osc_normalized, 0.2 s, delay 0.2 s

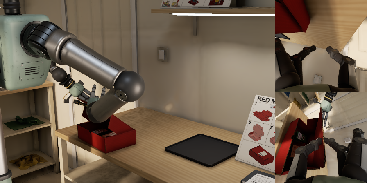R 381 -32 214, 52 83 -19, 37 -2 93, 0, tips 0 -4 142, 23 89 140, 0 10 145, -23 88 141. L 544 242 143, 61 -31 -73, 24 95 -21, 29, tips 0 24 144, 23 -103 129, 0 -22 146, -23 -98 134. Base. Camera -541 -1432 685, 63 74 -24, 76 -65 -3

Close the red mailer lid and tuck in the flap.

[0.001, -0.003, 0.000, 0.000, 0.000, 0.000, 1.00, 0.000, 0.000, 0.000, 0.000, 0.003, -0.006, 0.000, 0.000, 0.000, 0.000, 0.000, 0.000, 0.127, -0.182, -0.058, 0.096, 0.249, 0.083, 0.54, 0.000, 0.000, 0.000, 0.000, 0.000, 0.000, 0.000, 0.000, 0.000, 0.000, 0.000, 0.000, 0.000, 0.000, 0.000]
